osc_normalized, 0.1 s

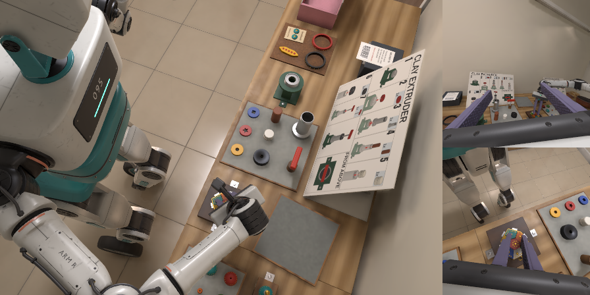R 442 -88 49, -27 36 -90, 69 72 8, 26. L 266 321 391, 81 -58 -7, -53 -78 33, 128. Base. Camera 481 -360 1011, -7 40 -91, 98 19 1

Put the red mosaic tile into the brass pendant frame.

[-0.007, 0.001, -0.001, 0.000, 0.000, 0.000, 0.72, 0.000, 0.000, 0.000, 0.000, 0.000, 0.000, -1.00, 0.000, 0.000, 0.000]
